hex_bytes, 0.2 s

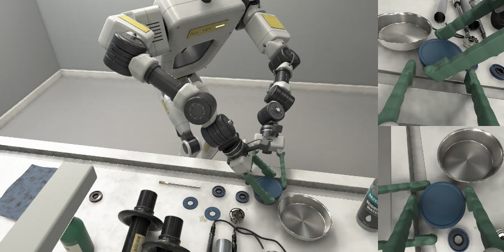R 211 683 575, 62 77 -16, -25 0 -97, 89. L 212 711 613, -21 45 -87, -97 -2 22, 96. Camera 1572, -3 61 79, 100 5 0

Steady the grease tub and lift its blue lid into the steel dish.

8008018008008008006D67EB8008A680080080039D
